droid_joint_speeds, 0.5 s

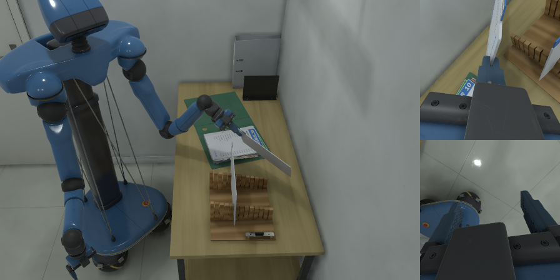R joints 31 14 90 0 -104 -31, 459 -443 713, 0 0 -100, 0 -100 0, 94. L joints 20 20 126 3 -87 -38, 608 394 1032, 82 24 -53, -7 -86 -50, 2. Torso joints 576. Base. Camera 1364 -659 2155, -50 55 -67, 74 67 1

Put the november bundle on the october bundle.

[0.00, 0.00, 0.00, 0.00, 0.00, 0.00, 0.00, -0.77, -0.40, -0.16, -1.96, 0.00, 0.53, 1.00, 0.000, 0.000, 0.000, 0.000]
